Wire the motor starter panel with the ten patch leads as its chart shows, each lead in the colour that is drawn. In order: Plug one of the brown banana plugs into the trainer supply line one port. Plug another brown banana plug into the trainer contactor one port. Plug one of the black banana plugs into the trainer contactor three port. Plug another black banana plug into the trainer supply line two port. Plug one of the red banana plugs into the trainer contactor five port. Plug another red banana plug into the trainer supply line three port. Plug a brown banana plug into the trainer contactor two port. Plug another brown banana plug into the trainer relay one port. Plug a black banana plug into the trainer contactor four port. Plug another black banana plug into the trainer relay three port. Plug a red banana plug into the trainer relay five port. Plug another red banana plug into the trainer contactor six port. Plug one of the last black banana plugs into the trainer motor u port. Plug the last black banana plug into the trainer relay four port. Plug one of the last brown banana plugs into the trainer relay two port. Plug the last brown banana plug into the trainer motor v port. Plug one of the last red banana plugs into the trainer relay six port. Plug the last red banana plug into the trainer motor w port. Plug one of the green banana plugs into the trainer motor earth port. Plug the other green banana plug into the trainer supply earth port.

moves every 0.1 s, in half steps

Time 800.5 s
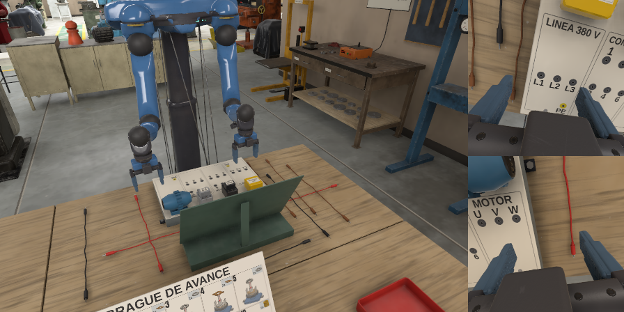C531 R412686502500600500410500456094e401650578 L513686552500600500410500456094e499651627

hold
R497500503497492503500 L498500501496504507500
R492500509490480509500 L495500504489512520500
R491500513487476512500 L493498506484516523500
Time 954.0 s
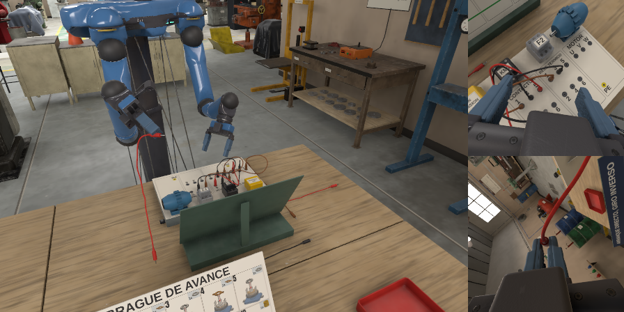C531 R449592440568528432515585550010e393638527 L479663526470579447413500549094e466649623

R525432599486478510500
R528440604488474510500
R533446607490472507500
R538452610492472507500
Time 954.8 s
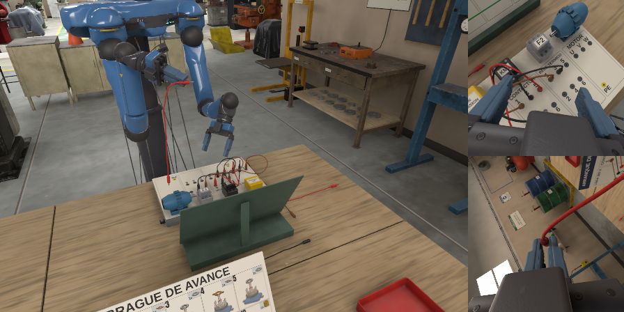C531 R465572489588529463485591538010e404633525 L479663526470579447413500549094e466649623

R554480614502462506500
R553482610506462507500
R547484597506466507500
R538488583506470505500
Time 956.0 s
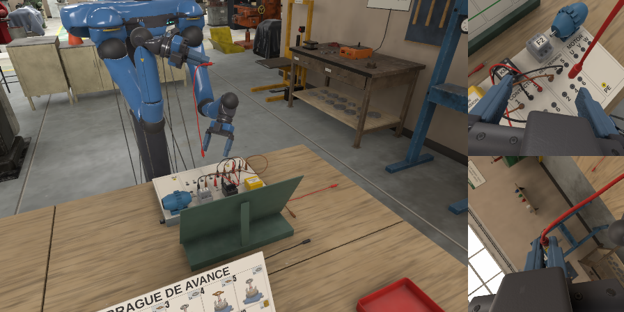C531 R480567521593536500466588533010e420625527 L479663526470579447413500549094e466649623

hold
hold
hold
hold
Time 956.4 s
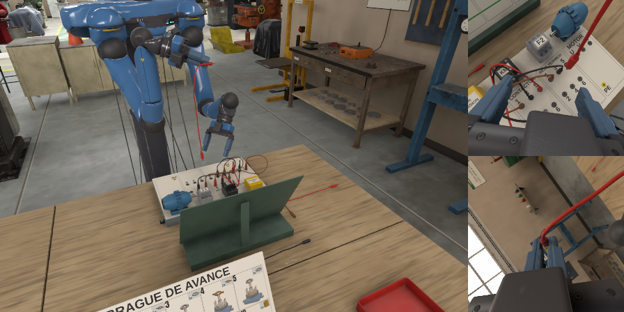C531 R480567521593536500466588533010e420625527 L479663526470579447413500549094e466649623

hold
hold
hold
hold
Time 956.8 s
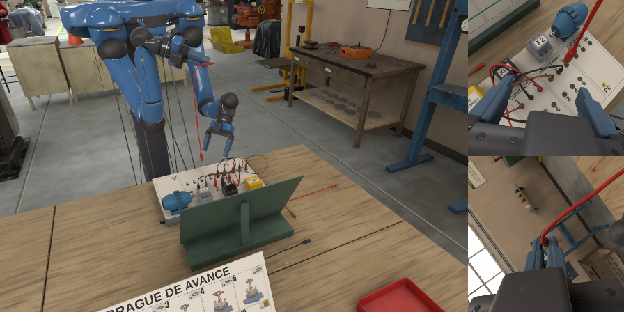C531 R480567521593536500466588533010e420625527 L479663526470579447413500549094e466649623

hold
hold
hold
hold
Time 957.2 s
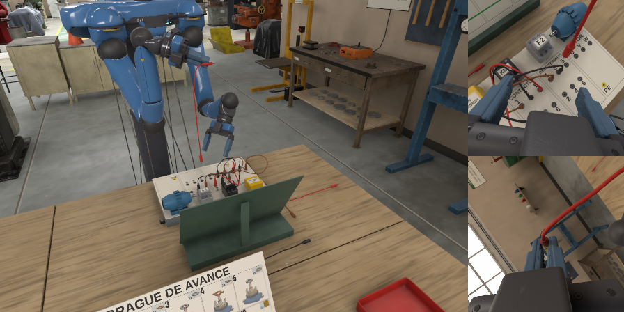C531 R480567521593536500466588533010e420625527 L479663526470579447413500549094e466649623

hold
hold
hold
hold
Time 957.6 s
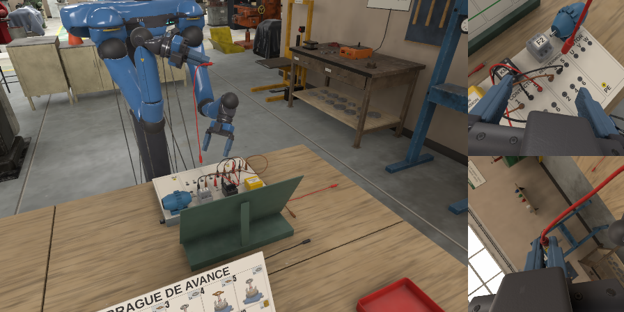C531 R480567521593536500466588533010e420625527 L479663526470579447413500549094e466649623

hold
hold
hold
hold
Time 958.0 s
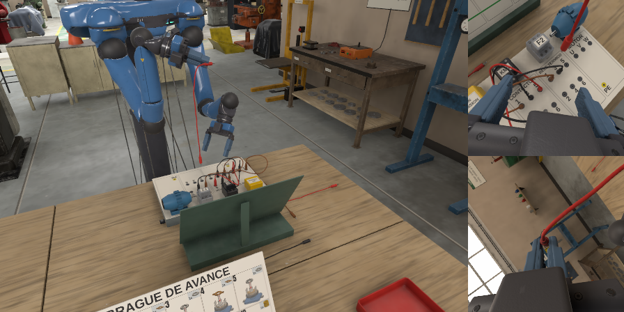C531 R480567521593536500466588533010e420625527 L479663526470579447413500549094e466649623

hold
hold
hold
hold
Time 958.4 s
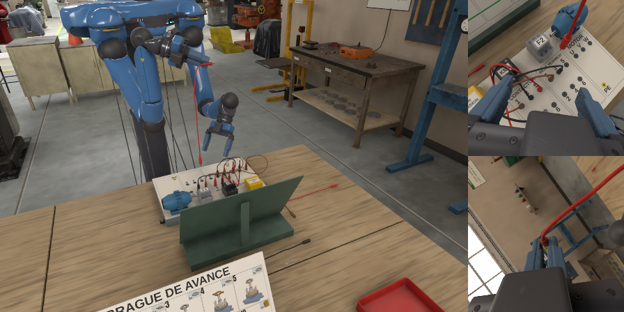C531 R480567521593536500466588533010e420625527 L479663526470579447413500549094e466649623

hold
hold
hold
hold
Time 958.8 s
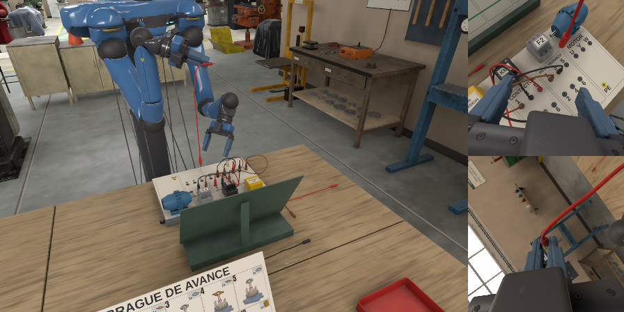C531 R480567521593536500466588533010e420625527 L479663526470579447413500549094e466649623

hold
hold
hold
hold
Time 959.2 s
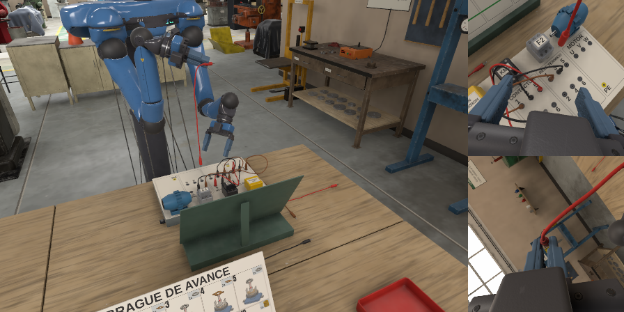C531 R480567521593536500466588533010e420625527 L479663526470579447413500549094e466649623

hold
hold
hold
hold
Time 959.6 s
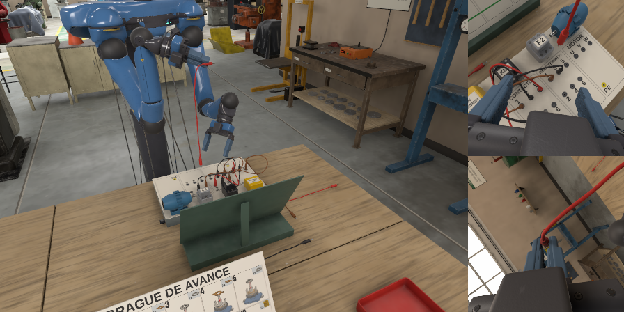C531 R480567521593536500466588533010e420625527 L479663526470579447413500549094e466649623

hold
hold
hold
hold
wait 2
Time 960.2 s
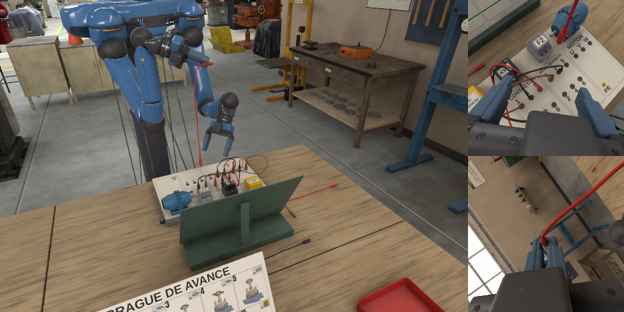C531 R480567521593536500466588533010e420625527 L479663526470579447413500549094e466649623

hold
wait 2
L488498489499500498460
L476498474499500496460
R500498500 L462496457499500496460
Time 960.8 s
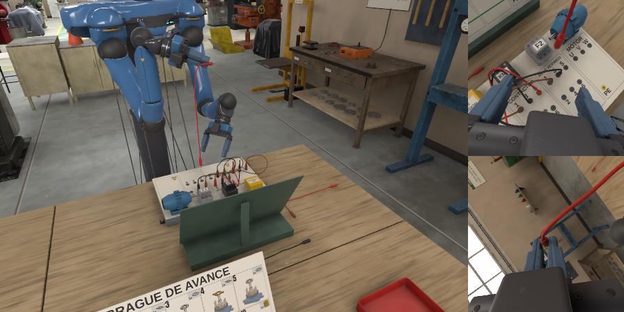C531 R480567521593536500466588533010e420625527 L477663523471579447413501549094e465649622

L454494449
L458494448498500499464
L470498453
L480498466
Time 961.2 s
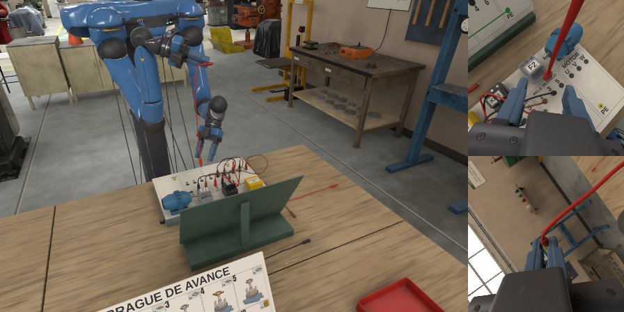C531 R480567520593536500466588533010e420625527 L468662512472579446413503549050e463646615

L488498479500500500500
L495498489
hold
hold
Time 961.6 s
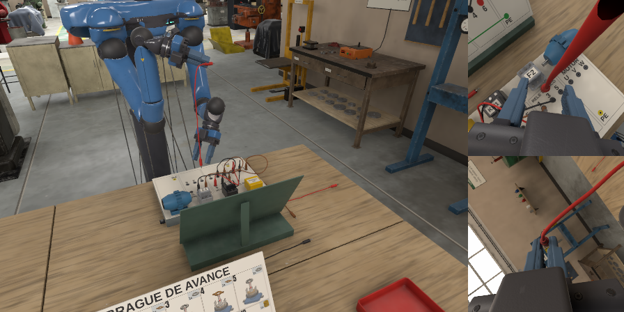C531 R480567521593536500466588533010e420625527 L466662509472579446413503549050e463644612

hold
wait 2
L497498497498500501460
L496498493496500501460
L496500495496500501460
